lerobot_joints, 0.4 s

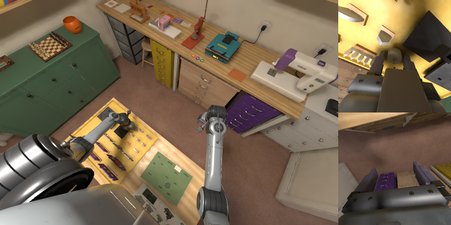R joints 26 -13 -24 68 -1 -97 28, 531 11 311, 0 0 -100, 0 100 0, 94. L joints -11 25 10 57 -37 -44 -136, 250 486 33, 0 0 -100, -38 92 0, 52. Torso joints 724. Base. Head 39 66. Camera 206 37 1054, 32 26 -91, 63 -78 0
{"right_j1.pos": 26.2, "right_j2.pos": -13.0, "right_j3.pos": -24.5, "right_j4.pos": 68.0, "right_j5.pos": -0.7, "right_j6.pos": -97.1, "right_j7.pos": 28.3, "right_grip.pos": 100, "left_j1.pos": -10.8, "left_j2.pos": 25.0, "left_j3.pos": 10.0, "left_j4.pos": 57.4, "left_j5.pos": -37.3, "left_j6.pos": -43.8, "left_j7.pos": -135.7, "left_grip.pos": 55, "t1.pos": 724.3, "forward.pos": 0.0, "left.pos": 0.0, "turn_left.pos": 0.0, "pan.pos": 38.7, "tilt.pos": 65.9}

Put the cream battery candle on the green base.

{"right_j1.pos": 26.2, "right_j2.pos": -13.1, "right_j3.pos": -24.5, "right_j4.pos": 68.0, "right_j5.pos": -0.7, "right_j6.pos": -97.1, "right_j7.pos": 28.2, "right_grip.pos": 100, "left_j1.pos": -10.8, "left_j2.pos": 25.0, "left_j3.pos": 10.1, "left_j4.pos": 57.4, "left_j5.pos": -37.2, "left_j6.pos": -43.8, "left_j7.pos": -135.5, "left_grip.pos": 12, "t1.pos": 724.3, "forward.pos": -0.1, "left.pos": 0.0, "turn_left.pos": 0.0, "pan.pos": 38.7, "tilt.pos": 65.9}
